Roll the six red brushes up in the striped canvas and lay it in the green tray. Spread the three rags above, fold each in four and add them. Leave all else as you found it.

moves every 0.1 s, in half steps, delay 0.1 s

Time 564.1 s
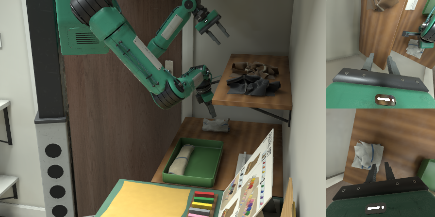C520 R552683711531594512516507402024e499625618 L565602727565574484427567514040e473629763

R494498485499508503500
hold
hold
hold
R497498499
hold
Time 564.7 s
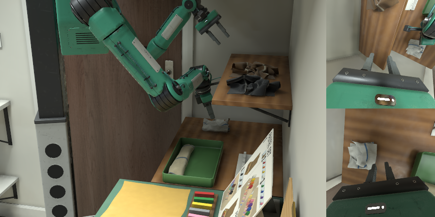C520 R551683708530595510511507401024e498625617 L565602727565574484427567514040e473629763

R497500499
R498500501
hold
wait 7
R502506503501506502521
R504514511504512502500
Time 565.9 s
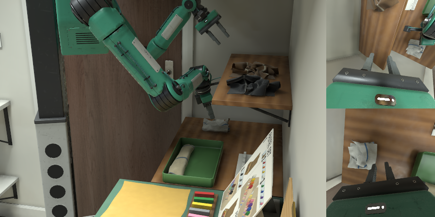C520 R551684708530595510510507401024e498625618 L565602727565574484427567514040e473629763

R509524520505518504500
R512532525506522506500
R514534529507524505500
R513534527507524505500
R511532524505520504500e501492546
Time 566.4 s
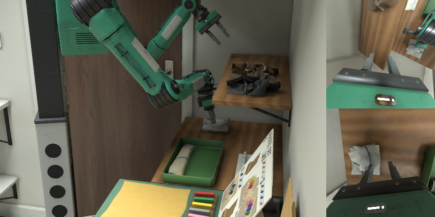C520 R554692715527596509492512401045e496626629 L565602727565574484427567514040e473629763

R510530517504514502500
R508528514503506501500
R503528510
R502522503
R500516500
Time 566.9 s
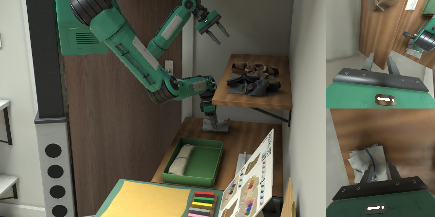C520 R557700719526596509483514402045e495625637 L565602727565574484427567514040e473629763

R500512500
R499512498
R497510499
R497510499
R499508498
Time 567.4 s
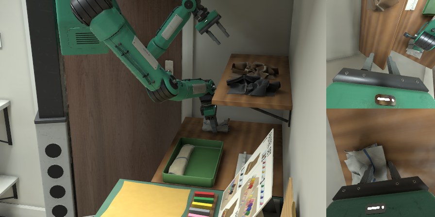C520 R557704719526596509483514402045e495625639 L565602727565574484427567514040e473629763

R499504498
hold
R497500499
hold
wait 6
R497502499497500502500
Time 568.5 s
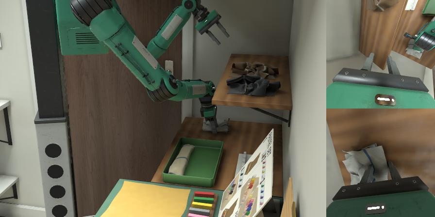C520 R557705719526596509483514402046e495625639 L565602727565574484427567514040e473629763

R497504499494500501500
hold
hold
hold
R496502498501502502497
hold
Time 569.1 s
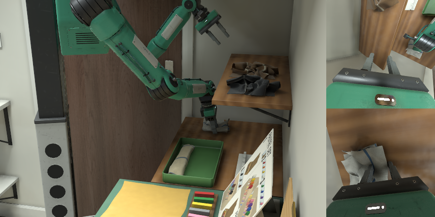C520 R557705719526597505483510402045e495624641 L565602727565574484427567514040e473629763

R497502499500500500497
R498502501502500499497
hold
R498502501503500501497
hold
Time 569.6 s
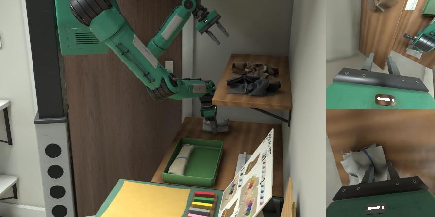C520 R557705719525597505483509402039e495624641 L564601727565574484427567514040e473629763

R498502504502500499497
hold
R498500504502500499497
hold
R499500503503500501497
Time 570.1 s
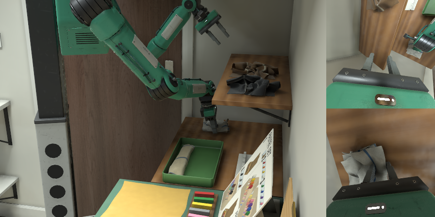C520 R557705719525597504483509402034e495624642 L565602727565574484427567514040e473629763

hold
R500500500502500499497
hold
R499500498502500499497
hold
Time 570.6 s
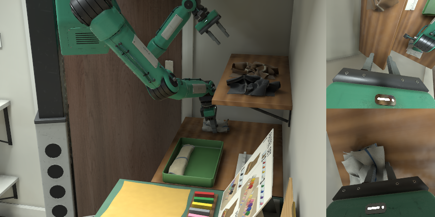C520 R557705720525597505483510402027e495624642 L565602727565574484427567514040e473629763

R499500498500500500497
hold
R499500498500500500497
hold
R498500497500500500497
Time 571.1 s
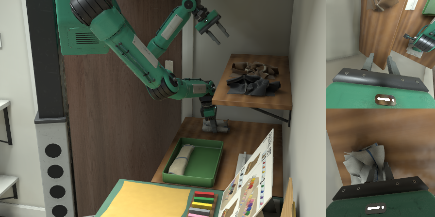C520 R557705720525597506483510402021e495624642 L565602727565574484427567514040e473629763

hold
R498500497500500500497
hold
R498500497500500500497
hold
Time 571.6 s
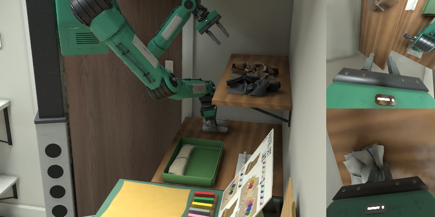C520 R557705720525597506483511402015e495624641 L565602727565574484427567514040e473629763

R498502497500500500497
hold
R498500497500500500497
hold
R499502498500500500497
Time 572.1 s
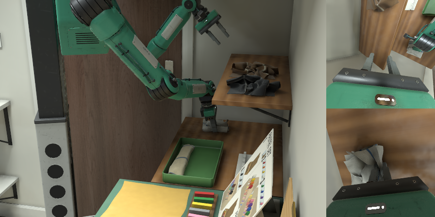C520 R557705720525597506483511402013e495624641 L565602727565574484427567514040e473629763

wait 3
R498502497500500500495
R498502497500500500504
R498502497500500500504
hold
hold
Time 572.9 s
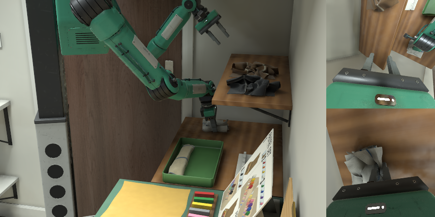C520 R557705720525596507483511402011e495624641 L565602727565574484427567514040e473629763

hold
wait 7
R497500490500502500500
R495498482503502498500
R490494471508502498500
R488492463511502499504
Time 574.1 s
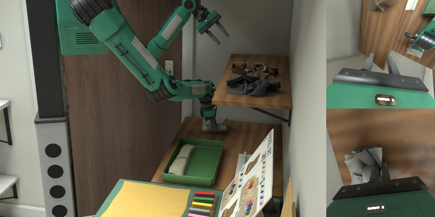C520 R556705717526596509482514403006e494626636 L565602727565574484427567514040e473629763

R488488463512504498504
R486486464512504498504e492512442
R488486463510502497504e492510442
R489486465510502497500e490510446
R486486467511502499500
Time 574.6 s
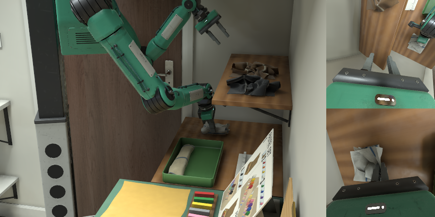C520 R553702708529594518480524405003e490631619 L565602727565574484427567514040e473629763

R487482466509502500500
R487482466508502498500
R488480468508502498500
R486482467508502498500
R488480468508502498500
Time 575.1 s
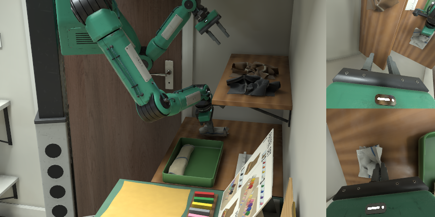C520 R550697699530592525479532408003e486632606 L565602727565574484427567514040e473629763

R488482468508502498500
R487484466506502499500
R486484467506502499500
R486486464506502499500
R488486463505502497500e490494458
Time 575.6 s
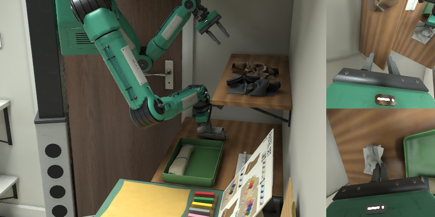C520 R547693690532590530477538410003e481633595 L565602727565574484427567514040e473629763

R486488464505502497500
R487490466504500500500
R486490464504500500500
R488488463504502500500
R487490466505502497500
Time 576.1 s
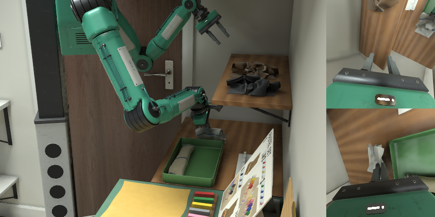C520 R544690681533588533477542412003e477631584 L565602727565574484427567514040e473629763

R490490471
R493492479502500499500
R494496490
hold
hold
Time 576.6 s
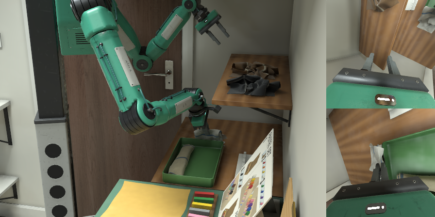C520 R543689676534587535477543413003e475630579 L565602727565574484427567514040e473629763

hold
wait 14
R496498493
R495498482502500499500
R490498471
R487498466
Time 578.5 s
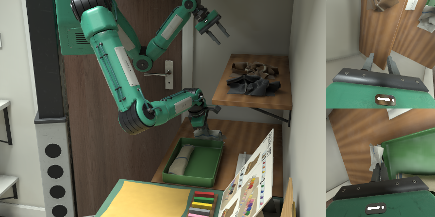C520 R542689674534587535477544413003e473629575 L565602727565574484427567514040e473629763

R487498461
R487498461502500499500e491484464
R487500461
R485500462
R487502461
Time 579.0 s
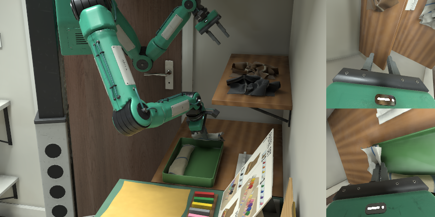C520 R539689663535587536477545414003e469626566 L565602727565574484427567515040e473629763

R487504461503500501500
R488504463
R488504463
R488506463
R488508463
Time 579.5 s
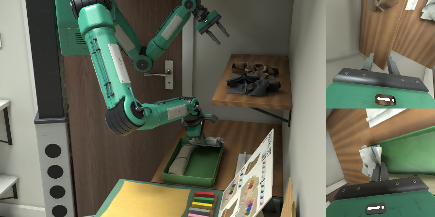C520 R536691653534586537477546414003e465621558 L565602727565574484427567515040e473629763

R490510462502500499500
R488510463
R488508463e492480474
R488508463e493480476
R489510465e493482479
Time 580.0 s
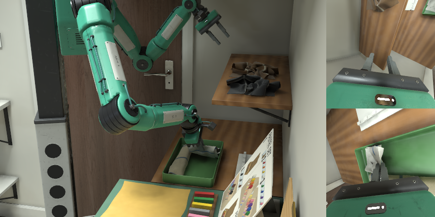C520 R534693643535586538477547415003e462616551 L565601727565574484427567515040e473629763

R488512463e491482480
R489510465e491482480
R489510465e491482480
R489510465e492484482
R488512463e492482482
